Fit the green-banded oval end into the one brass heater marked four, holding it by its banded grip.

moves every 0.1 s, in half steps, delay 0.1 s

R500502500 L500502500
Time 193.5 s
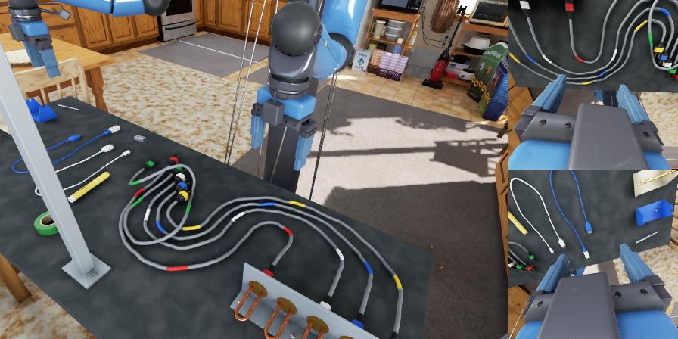C538 R360580464500600500424500565094e432533496 L519580372500600500424500565094e555547439

L490506507499508501500
L472514517494522503500
L454522531496538501500
L442528540501552499500
L434528545503560497500
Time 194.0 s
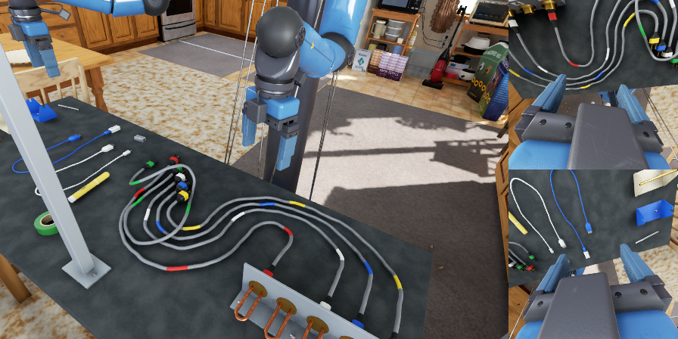C538 R360579463500600500424500565094e432533496 L511583377499600498440501580094e556547441

L434524545501562499460
L437522542503562500460
L439520540501562501464
L440518539501562501500
L442514540500560500500
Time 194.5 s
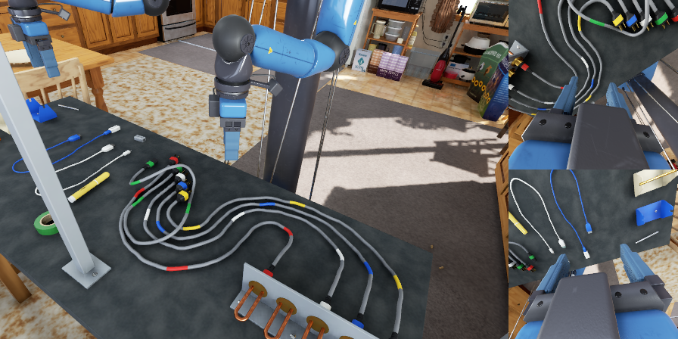C538 R360580463500600500424500565094e432533496 L494589389500600500496500600054e553547441

L442512540500560500500
L442512538501562501500
L442510538501562501500
L443508539501562501500
L443506539501562501500
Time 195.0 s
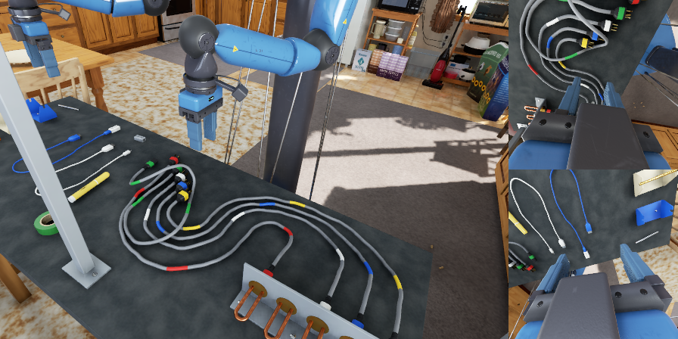C538 R360580464500600500424500565094e432533496 L477592400500600500554500584044e547546439

L444504538500560500500
L442504538499560501500
L440508539500562503500
L442512540501562501500
L443514539500562500500
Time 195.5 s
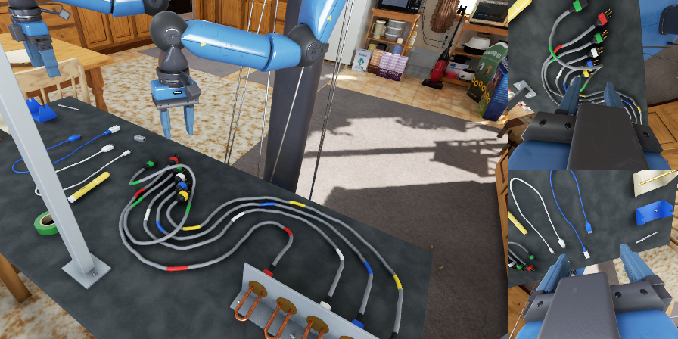C538 R360580463500600500424500565094e432533496 L461594411500600500592500539044e537544438

L440520539500562500500
L440528539501560501500
L440536539501560501500
L442542538500562500500
L447548535499558501500
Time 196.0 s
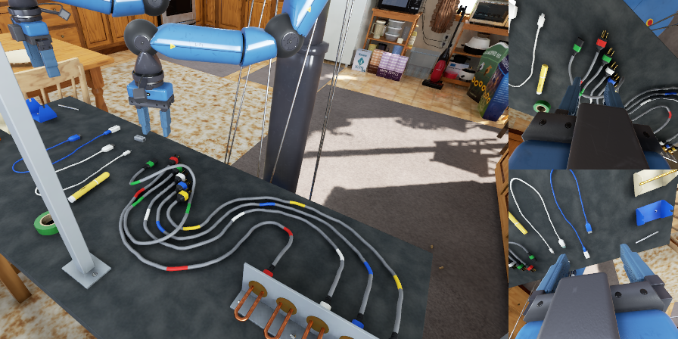C538 R360580463500600500424500565094e432533496 L444601422501600500598499480044e523540438

L457550531500548503500
L467546524501534501500
L476538515501516501500
L486524508500506503500
L494510503
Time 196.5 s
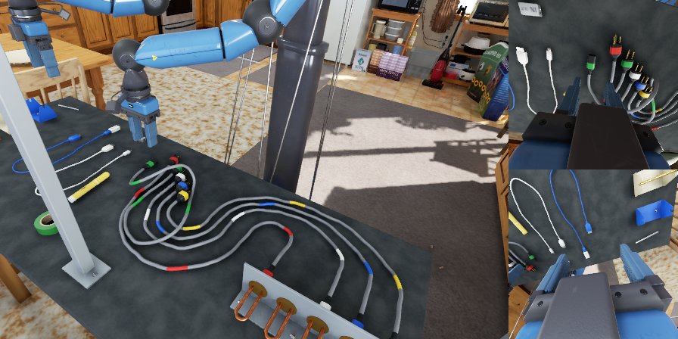C538 R360580464500600500424500565094e432533496 L434613428500600500586500449044e511533439

hold
hold
hold
hold
L500504500
L500506500
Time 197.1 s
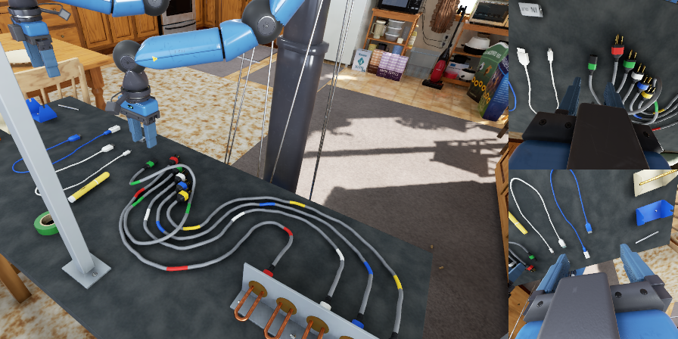C538 R360580463500600500424500565094e432533496 L434613429499600500586500448044e510533439

hold
hold
hold
R500508500 L500508500
R500522500e500518500 L500522500e497516500
R501536501e500534500 L500536500e497534500
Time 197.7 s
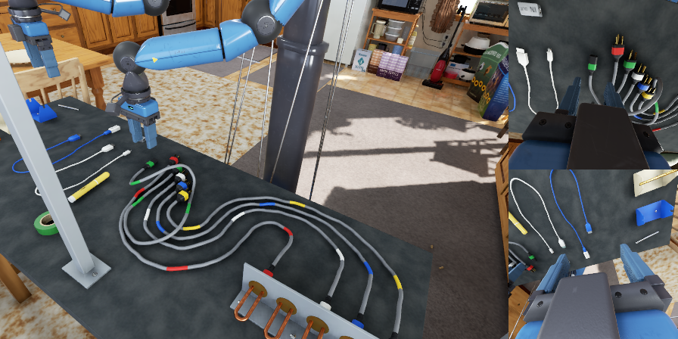C538 R360580463500600500424500565094e432533496 L434614429499600500586500448044e510532439

R501544501e500542500 L500544500e500540500
R499538499e499538499 L497538500e500540500
R500526500e499532499 L500526500e503534500
R500510500e499514499 Le503518500
Re499502499
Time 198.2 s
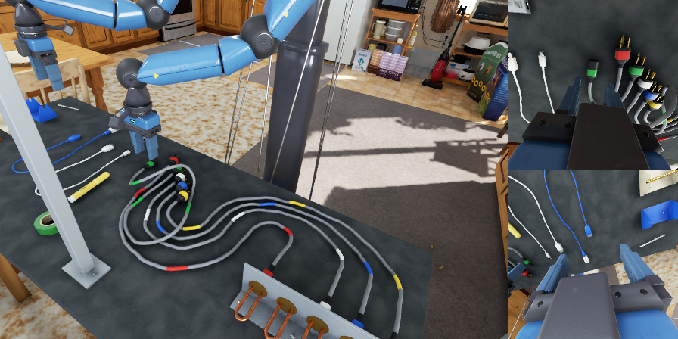C538 R360589464500600500424500565094e432543496 L434623429500600500586500448044e510542439

L500502500
hold
hold
L499522504500496497500
L496540507500494497500
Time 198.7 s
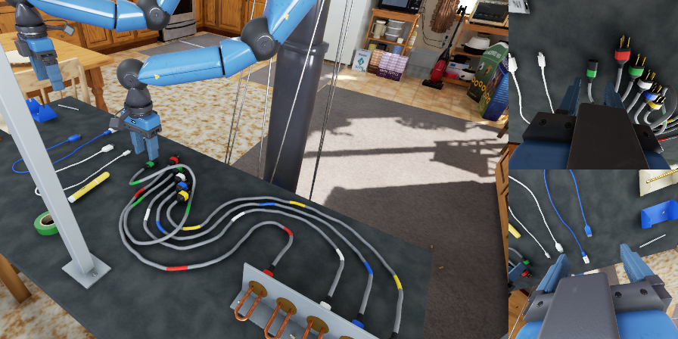C538 R360589464500600500424500565094e432543496 L434623429499600500586500448044e510543439

L496542507500496500500
L497540503500496500500
L499532501
L499522501
L500514500
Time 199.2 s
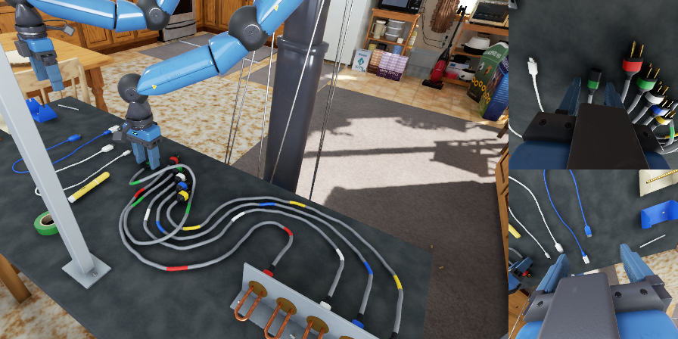C538 R360590464500600500424500565094e432543496 L433633430501600500588499452044e502537439

hold
hold
L500502500500500500460
L500502500500500500460
L499504501500500500460
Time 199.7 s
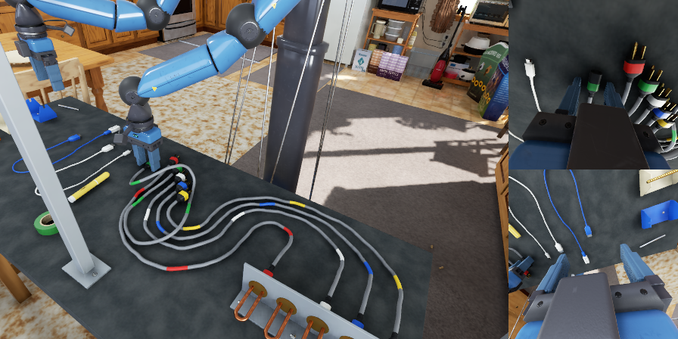C538 R360590464500600500424500565094e432543496 L433635430501600500588499452044e501536439

hold
hold
L499502499500500500470
hold
hold
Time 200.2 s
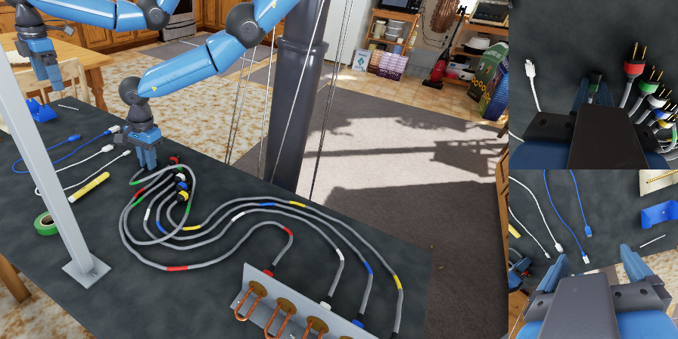C538 R360590464500600500424500565094e432543496 L433635430501600500588499452018e501536439

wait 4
L500484500
L503460497500498500500
L507436493500488500500
L513416490500476500500
L526408480500462500500
